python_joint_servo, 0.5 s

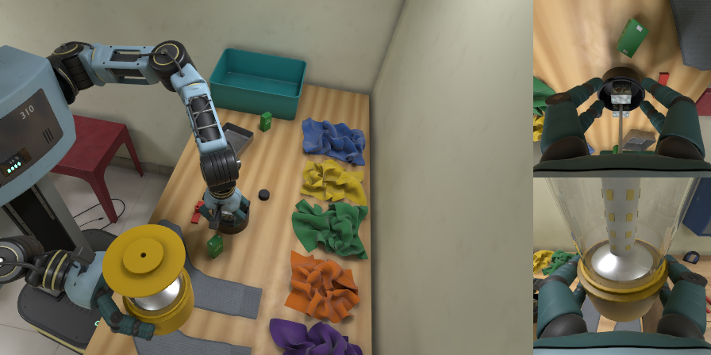R joints 60 64 -53 128 29 -53 147, 583 -180 276, 93 25 -26, 26 -97 -1, 97, tips 19 -56 131, 19 58 131, -19 57 132, -19 -56 131. L joints 104 16 -113 68 105 -86 60, 554 122 92, -3 17 -98, -98 -21 0, 49, tips 19 32 131, 19 -33 131, -19 -34 131, -19 35 131. Torso joints 621. Base. Camera 796 -346 847, -19 63 -75, 92 38 8
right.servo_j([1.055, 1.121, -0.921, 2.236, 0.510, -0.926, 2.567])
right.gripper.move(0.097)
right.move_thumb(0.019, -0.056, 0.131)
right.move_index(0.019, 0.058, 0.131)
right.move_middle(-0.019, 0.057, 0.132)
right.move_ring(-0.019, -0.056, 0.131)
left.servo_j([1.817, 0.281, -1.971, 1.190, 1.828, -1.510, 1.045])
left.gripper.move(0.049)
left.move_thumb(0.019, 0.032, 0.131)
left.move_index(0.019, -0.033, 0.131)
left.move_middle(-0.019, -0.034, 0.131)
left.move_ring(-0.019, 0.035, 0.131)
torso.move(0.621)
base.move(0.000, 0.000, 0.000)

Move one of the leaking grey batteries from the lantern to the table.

right.servo_j([1.056, 1.121, -0.921, 2.237, 0.510, -0.927, 2.567])
right.gripper.move(0.083)
right.move_thumb(0.019, -0.021, 0.131)
right.move_index(0.018, 0.011, 0.129)
right.move_middle(-0.020, 0.013, 0.130)
right.move_ring(-0.020, -0.014, 0.129)
left.servo_j([1.779, 0.294, -1.984, 1.196, 1.802, -1.473, 1.045])
left.move_ring(-0.019, 0.034, 0.131)
